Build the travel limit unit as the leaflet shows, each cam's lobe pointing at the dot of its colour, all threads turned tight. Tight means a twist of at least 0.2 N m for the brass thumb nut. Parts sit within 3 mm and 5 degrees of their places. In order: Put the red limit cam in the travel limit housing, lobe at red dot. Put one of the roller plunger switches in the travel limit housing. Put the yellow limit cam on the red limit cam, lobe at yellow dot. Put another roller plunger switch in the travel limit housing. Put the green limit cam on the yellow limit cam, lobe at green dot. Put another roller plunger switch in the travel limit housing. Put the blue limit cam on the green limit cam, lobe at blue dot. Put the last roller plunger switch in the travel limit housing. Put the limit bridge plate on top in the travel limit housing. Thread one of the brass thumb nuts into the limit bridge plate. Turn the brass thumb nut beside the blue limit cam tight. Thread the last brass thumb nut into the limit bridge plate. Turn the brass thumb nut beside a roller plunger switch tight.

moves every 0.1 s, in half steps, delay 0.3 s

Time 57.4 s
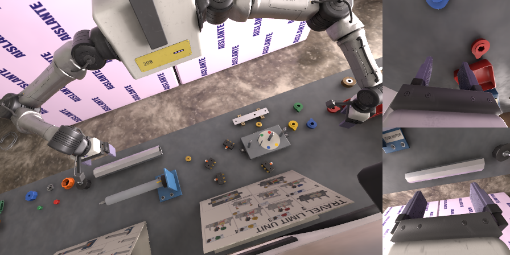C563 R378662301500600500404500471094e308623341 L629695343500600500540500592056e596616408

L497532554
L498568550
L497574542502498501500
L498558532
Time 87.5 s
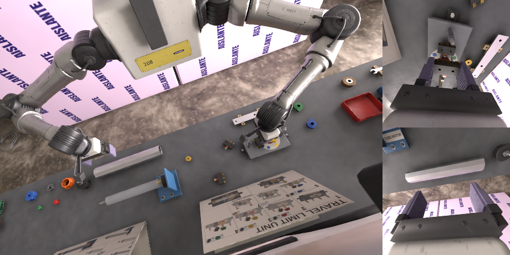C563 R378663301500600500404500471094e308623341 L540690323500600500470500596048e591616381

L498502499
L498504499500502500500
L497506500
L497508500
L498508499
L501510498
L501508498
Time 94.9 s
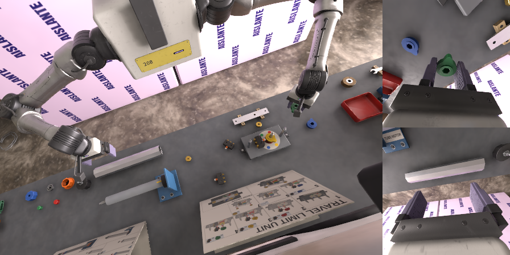C563 R378663301500600500404500471094e308623341 L579693354500600499435501576039e596607424

L452478454502570501500
L452490454500570500500
L454498452500568500500
L455500454500568500500
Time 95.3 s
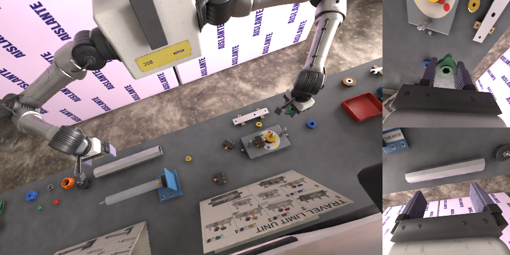C563 R378662301500600500404500471094e308623341 L569684345500600500480500598039e597607415

L455500454500568500500
L454500455500570500500e493506435
L454500455500568500500e492504437
L462500461499556502500e490506448
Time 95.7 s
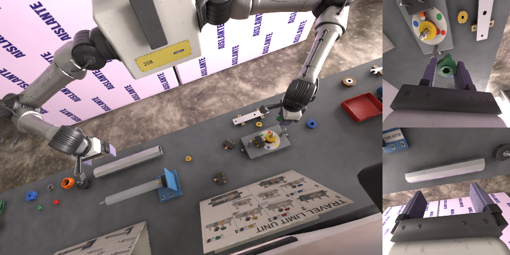C563 R378663301500600500404500471094e308623341 L561684336500600500524500597039e596610402

L473502473499538502500e492502462
L486506489500520500500e495504481
L495510496e498508493
L500510500e498504496
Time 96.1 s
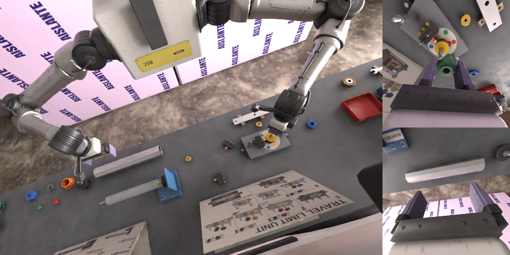C563 R378662301500600500404500471094e308623341 L552684327499600500564500577039e594611391

L500508500
hold
hold
L502500501
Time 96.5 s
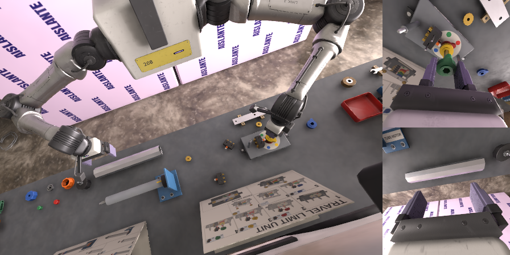C563 R378663301500600500404500471094e308623341 L551686326500600500568500573039e594612390

hold
hold
hold
L500502500500502500500
L500506500
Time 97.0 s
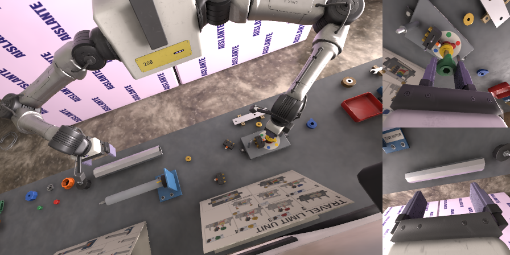C563 R378663301500600500404500471094e308623341 L551686326500600500568500573039e594612390

L500516500500502500500
L500524500500502500500
L500532500
L500536500
L500540500
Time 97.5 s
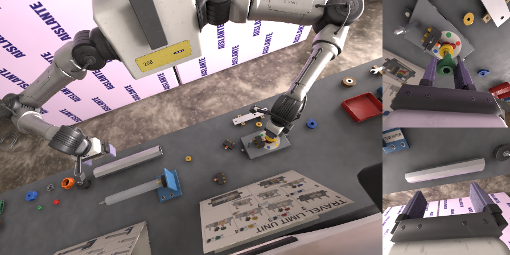C563 R378663301500600500404500471094e308623341 L551689326500600500569500572039e594613389

L500540500
L500530500
L500518500500500500510
L500508500500500500509
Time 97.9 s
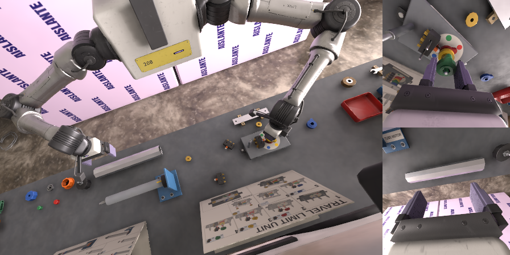C563 R378663301500600500404500471094e308623341 L551697326500600500569500572039e593617388

L500504500
hold
hold
hold
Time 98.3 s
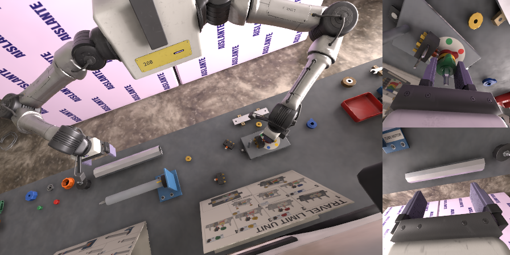C563 R378663301500600500404500471094e308623341 L551700326500600500569500572041e592618387

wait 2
L500478500
L500456500
L494434495500496500500
L483428486500492500517
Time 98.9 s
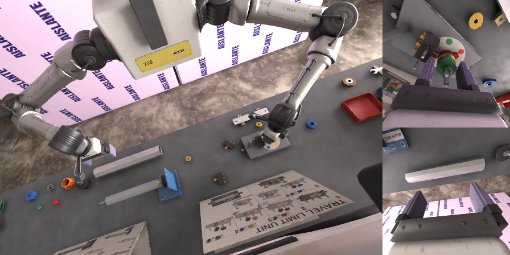C563 R378663301500600500404500471094e308623341 L551700326500600500569500572048e592617387

L457448468500480500500
L432478450500468500500e476504427
L418496439500460500500e464512407
L415500437500460500500
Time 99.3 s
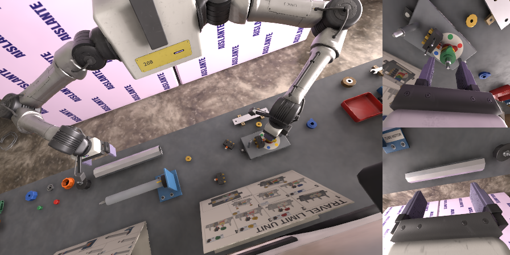C563 R379663301500600500404500471094e308623341 L549686324500600500566500575048e593614386

L415504439500460500500
L417508441500460500500
L420524443500462500500
L423538443500462500500
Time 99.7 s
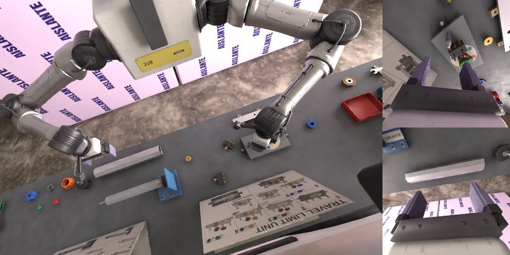C563 R379663301500600500404500471094e308623341 L529685310500600500539500592065e584617367

L425548447500464500500
L426550445499464502500
L427552447497464500500e427538444
L430550449498466499500
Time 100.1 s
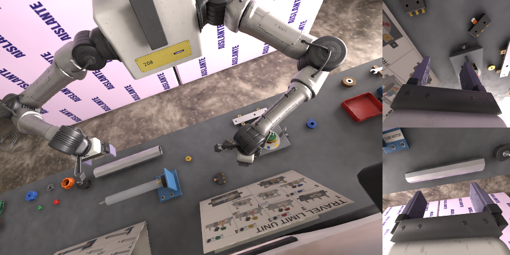C563 R378663301500600500404500471094e308623341 L515691299500600500515500599065e571625351

L441542458500472500500
L457532468499480502500
L477518481497488500500
L489508491498494499500
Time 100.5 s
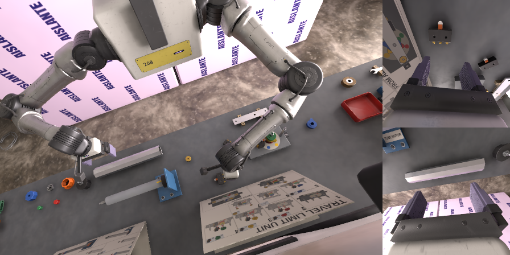C563 R378662301500600500404500471094e308623341 L498703287500600500488500599065e556633341

hold
hold
hold
hold
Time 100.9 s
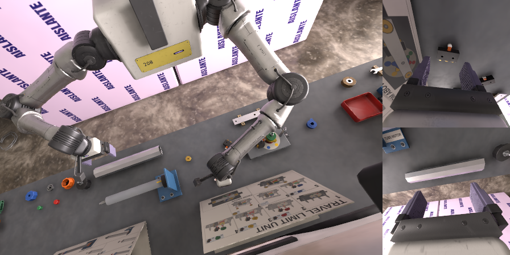C563 R378663301500600500404500471094e308623341 L495705285500600500482500598065e552635339

hold
L499510502
L496522502
L496536502500502500500
L496540502500502500460
L499532502500500500460
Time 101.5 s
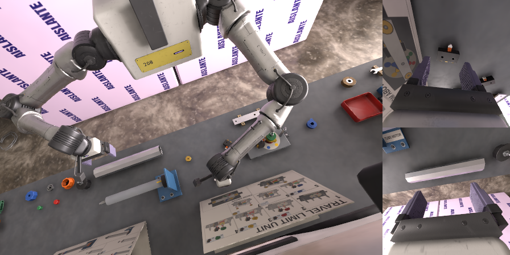C563 R379663301500600500404500471094e308623341 L495707285500600500482500598065e551636339

L500518500500500500460
hold
L500502500500500500460
L500500500500500500490
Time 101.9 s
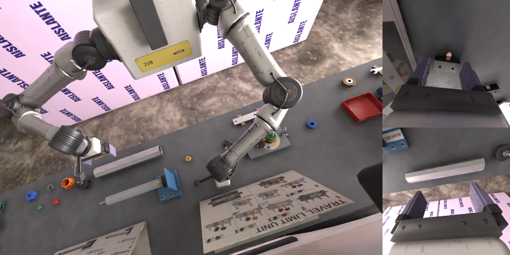C563 R378663301500600500404500471094e308623341 L494714285500600500482500598060e549640339

L500500500500500500490
L500500500500500500490
hold
hold
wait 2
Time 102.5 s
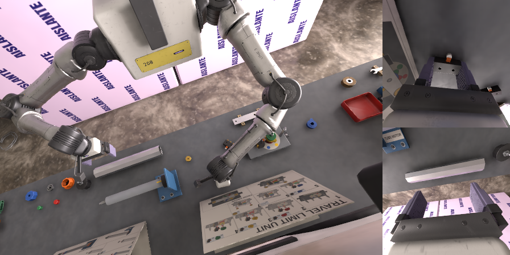C563 R378663301500600500404500471094e308623341 L494714285500600500483500598048e549640339

hold
L503480503500496500500
L506458505500488500500
L517438511500470500500e535468508
L523428519500450500500
L531426525500436500500
L533428529502430501500
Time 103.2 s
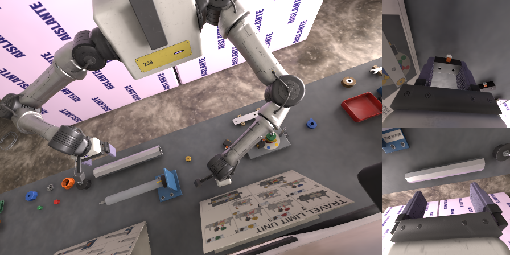C563 R378662301500600500404500471094e308623341 L496706286500600500472500596048e553636340

L533432529502430501500
L533436526500430500500
L533456526500430500500e536482526
L534476528500428500500
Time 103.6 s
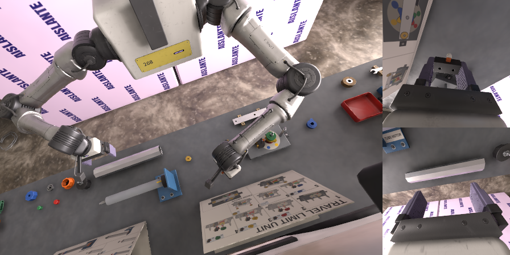C563 R379663301500600500404500471094e308623341 L503689293500600499426500567048e563631346

L533492529503428500500
L533500529502430501500
L533500526500430500500
L534500528500430500500
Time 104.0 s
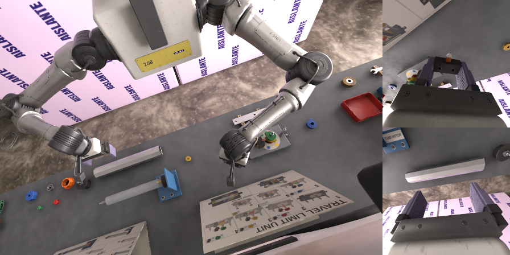C563 R379663301500600500404500471094e308623341 L510684298500600500404500527048e570630352

L534500528500430500500
L533502529500430500500
L531500528500428500500
L531500528500428500500e522500536
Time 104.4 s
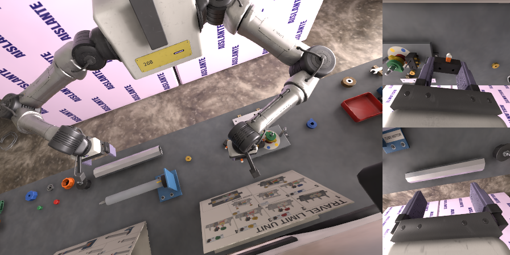C563 R378663301500600500404500471094e308623341 L517684304500600500403500476048e576632360

L534500528500430500500
L534500528500430500500
L534500528502430501500
L531500528502430501500
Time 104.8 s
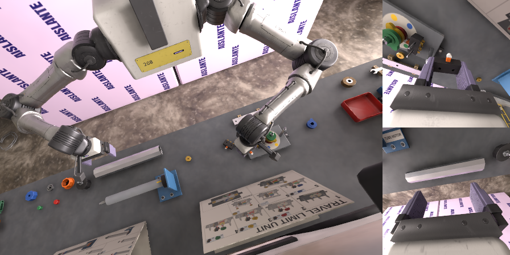C563 R378663301500600500404500471094e308623341 L525684311500600500433500426048e580632368

L533500526501430498500
L531500528501430498500
L533500529500430500500e519492541
L534502528500432500500
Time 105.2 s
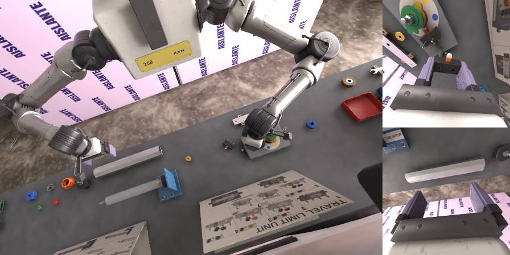C563 R378663301500600500404500471094e308623341 L531684317500600501478501402048e584633377

L528500523500444500500
L519502515500458500500
L509512508500478500500
L503522503500492500500
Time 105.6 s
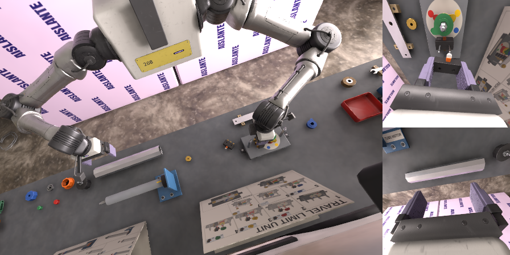C563 R379663301500600500404500471094e308623341 L537685322500600501519501402048e587632385

L500522500
L498516499
L498510499
hold
